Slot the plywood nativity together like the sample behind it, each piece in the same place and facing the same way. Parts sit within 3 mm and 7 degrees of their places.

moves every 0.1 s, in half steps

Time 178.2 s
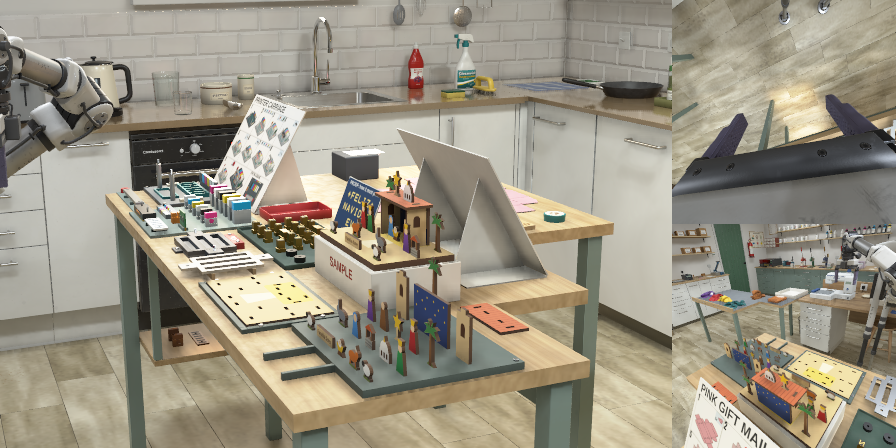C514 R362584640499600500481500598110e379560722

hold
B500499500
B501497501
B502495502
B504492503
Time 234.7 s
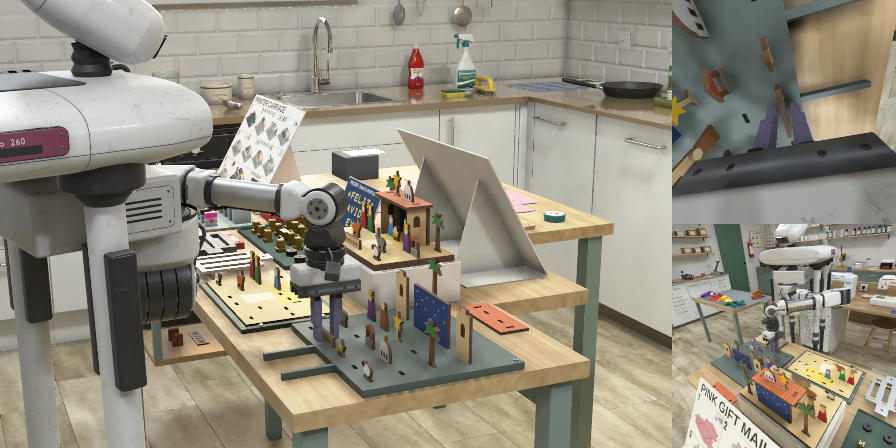C514 R494651651500600499407499463019e406590675

hold
R500500500500500500481
hold
hold
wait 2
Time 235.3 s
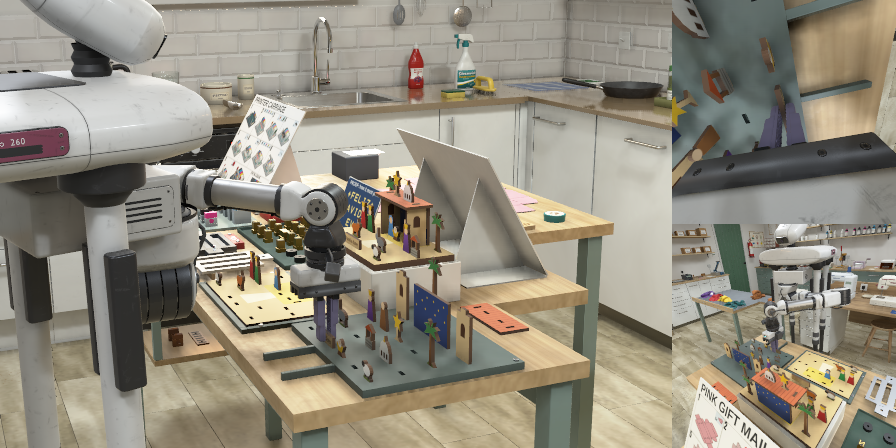C514 R494651651500600499407499463005e406590675

hold
R500498500
R500484500
R498468505
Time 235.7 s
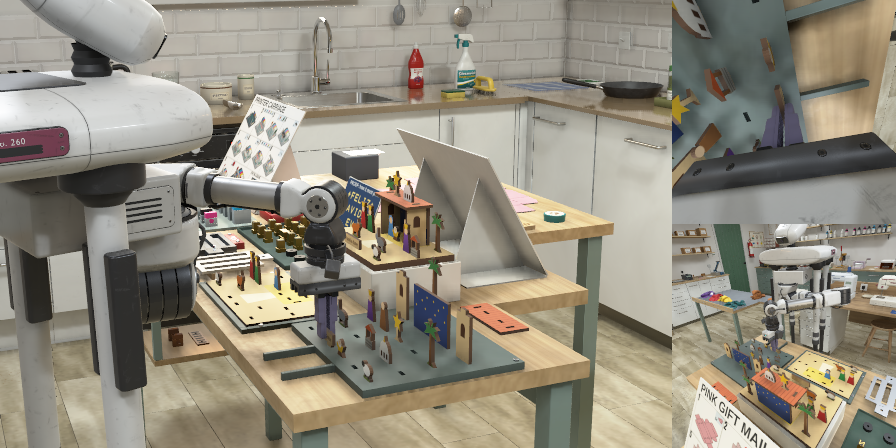C514 R494649651500600499407499463005e406589674

R483464522
R467468541
R451480561
R441494573
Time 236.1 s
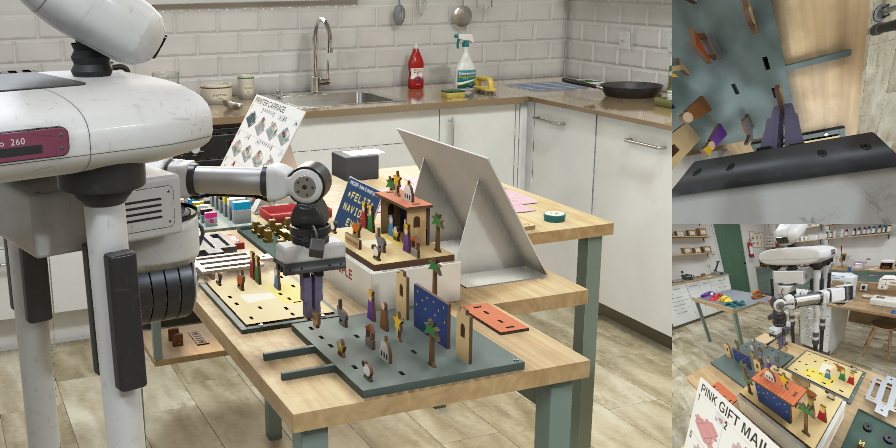C514 R486644661500600498407500463005e397588671

R435500580
R436502582
R436500582
R435500580
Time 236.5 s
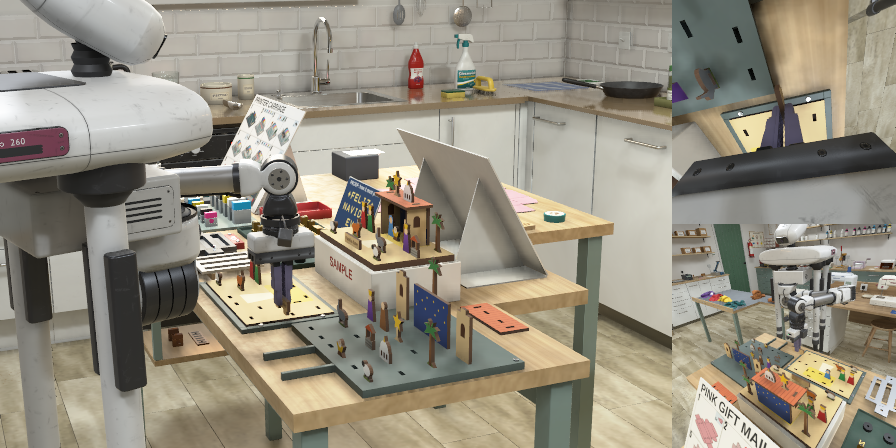C514 R473644678501600498407500463005e384591665

R435502580
R434502582
R434500582
R435502580
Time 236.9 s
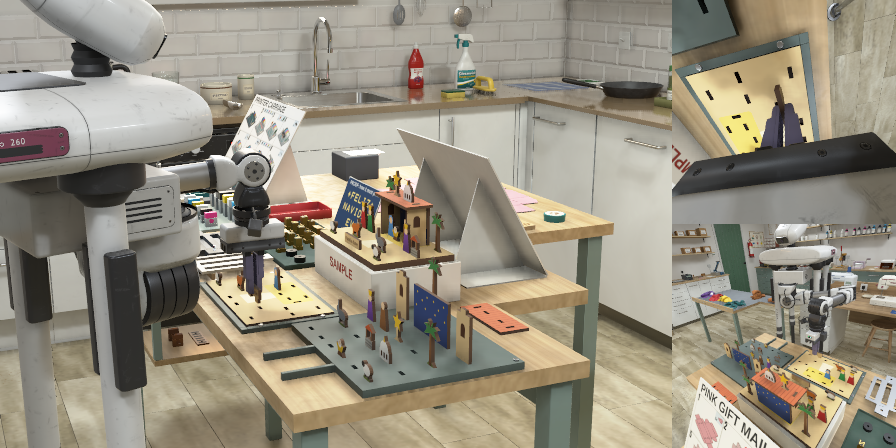C514 R459644696501600498407500463005e377594660

R441506573
R447510566
R466518544
R483524522
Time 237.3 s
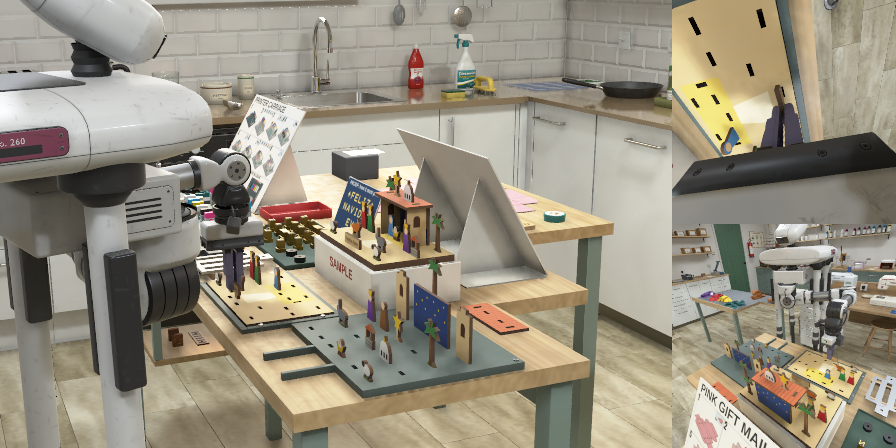C514 R450647707501600498407500463005e374596658

R494518507
hold
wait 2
R502500499
R502504499
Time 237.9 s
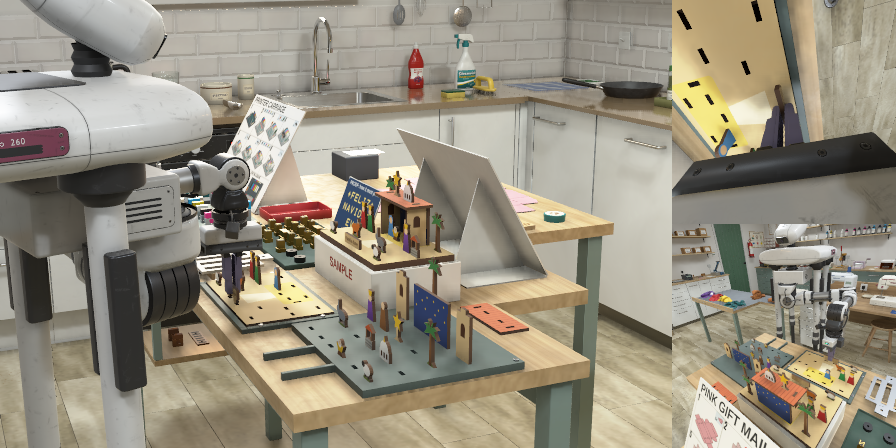C514 R449648708501600499407500463005e374597658

R502506499
R500510500
R500512500
R500516500
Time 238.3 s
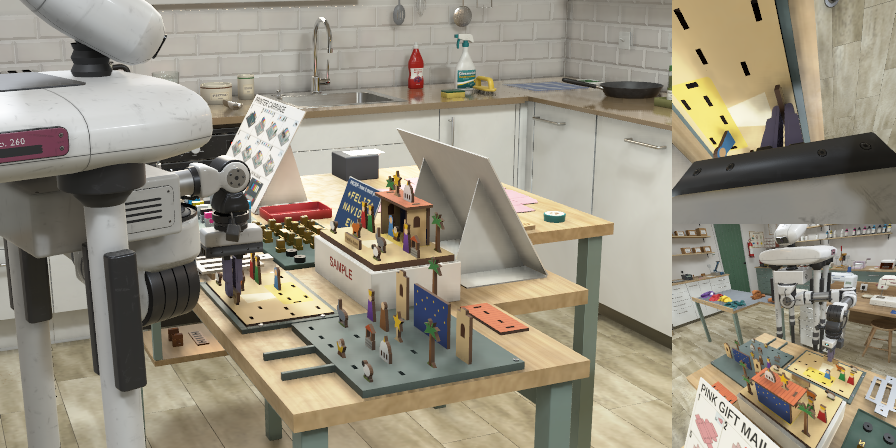C514 R449650708501600499407500463005e374598658

R500518500499500498500
R500516500
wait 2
R500508500
R500502500500498500515
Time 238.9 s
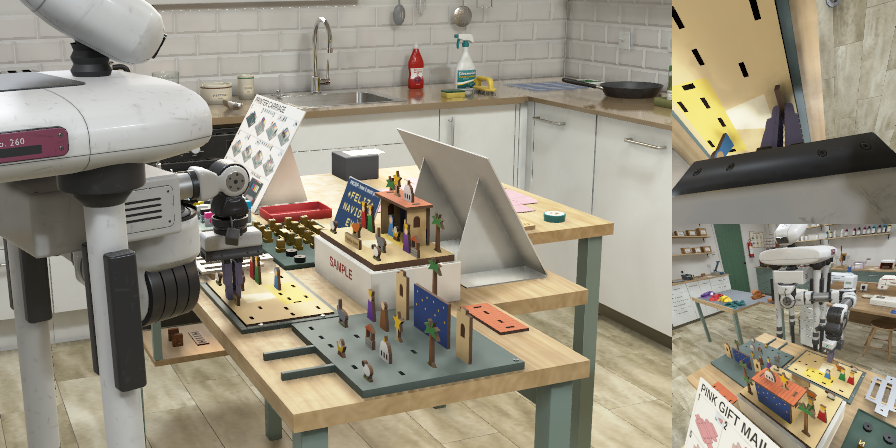C514 R449651708501600499407501463005e374599658

hold
R500502500500500500500
hold
hold
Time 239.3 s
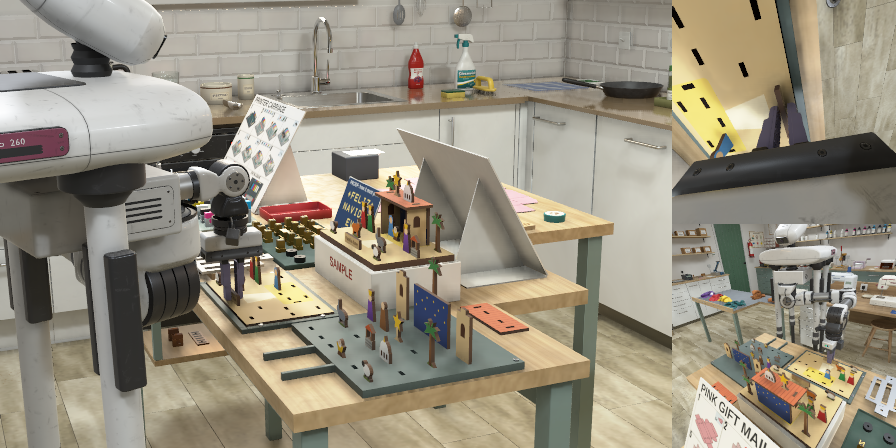C514 R449652708501600499407501462019e374599658

hold
R500494500
R500480500
R503462497
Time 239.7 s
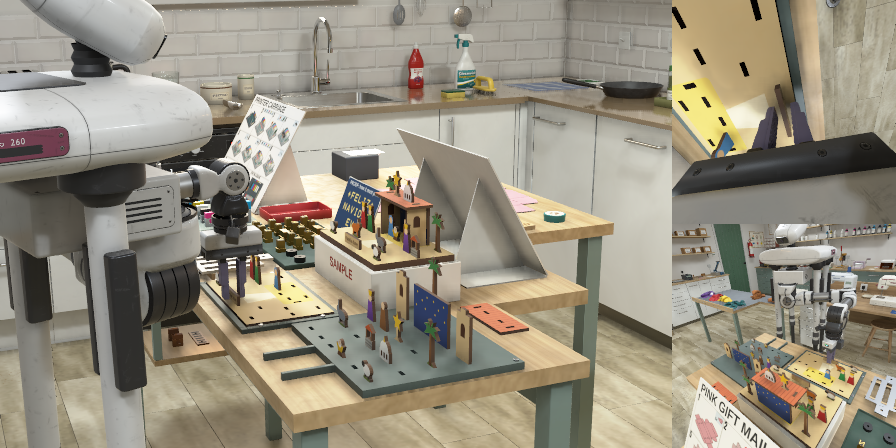C514 R450650708501600499407501462020e374598658

R514452481
R529452460
R546466437
R558484419
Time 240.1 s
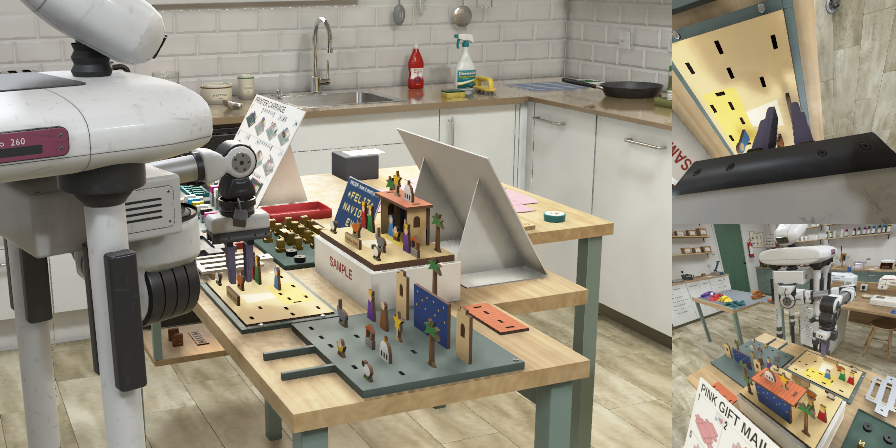C514 R455641700501600499407501462020e375593658

R563496410
R565498409
R565498409
R565500409
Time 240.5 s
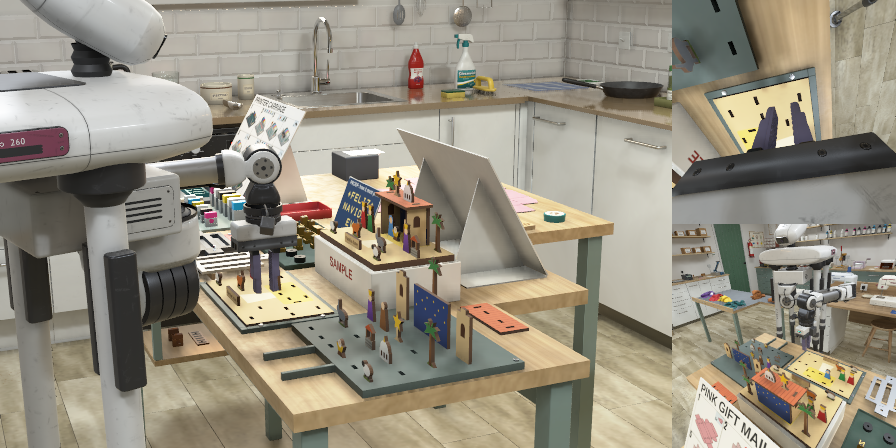C514 R468640681501600499407500462020e380590661

R565500409
R565498409
R565498409
R564500412
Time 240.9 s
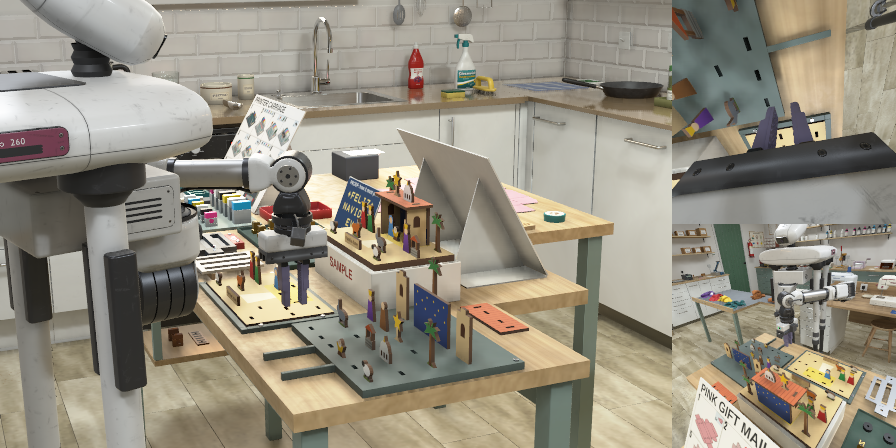C514 R482640661500600499407500462020e391586667

R563500410
R563500410
R563502415
R556508424
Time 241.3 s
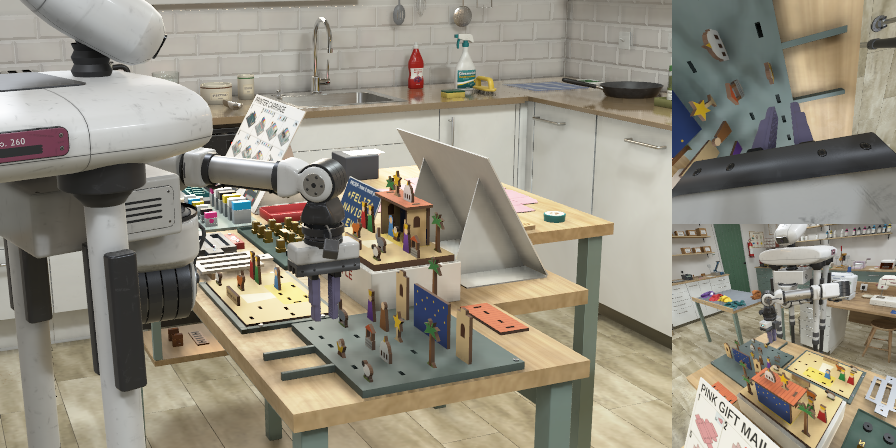C514 R495640643500600499407500462020e409581673

R537518447
R519524473
R507518491
hold
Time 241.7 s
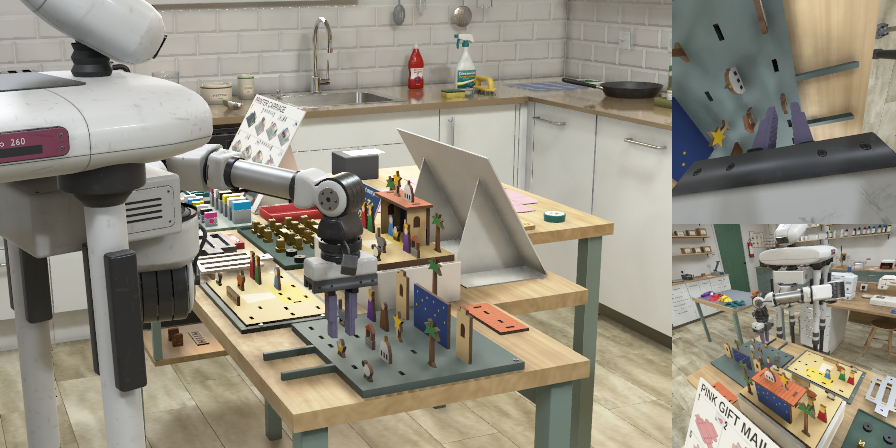C514 R500644635500600499407500462020e418580675

R500500500500502500500
hold
hold
R500512500
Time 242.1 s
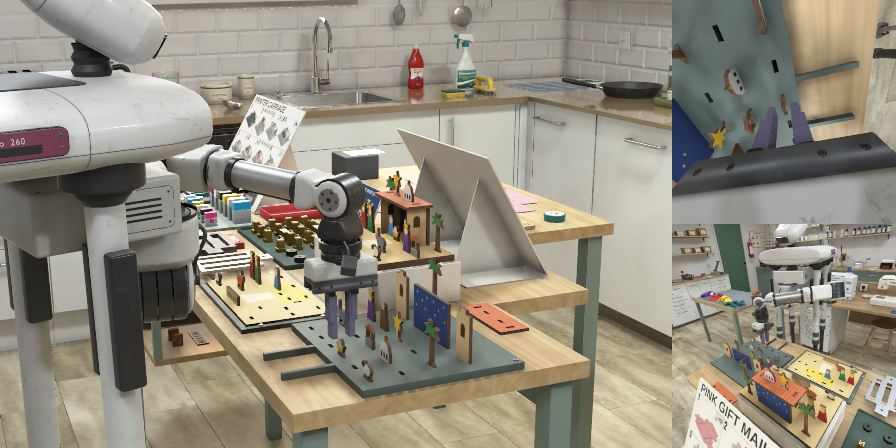C514 R500644635500600499407500463020e418580675

R500526500
R500532500
R500528500
R500516500
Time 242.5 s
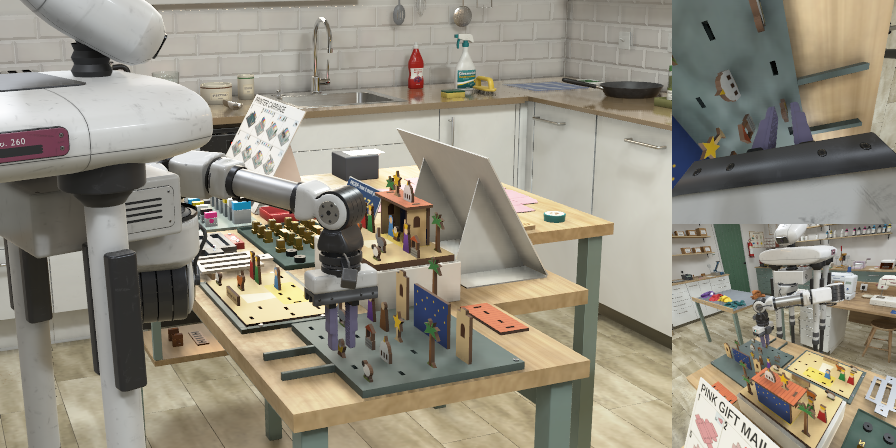C514 R500650635500600499407500463020e419583676

hold
hold
R500500500500500500480
hold
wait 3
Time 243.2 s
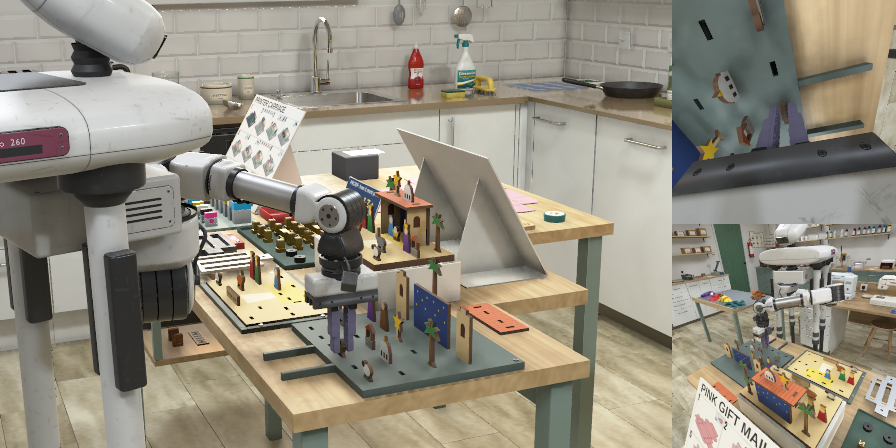C514 R500650635500600499407500463006e419583676

hold
R500498500
R500484500
R498468505
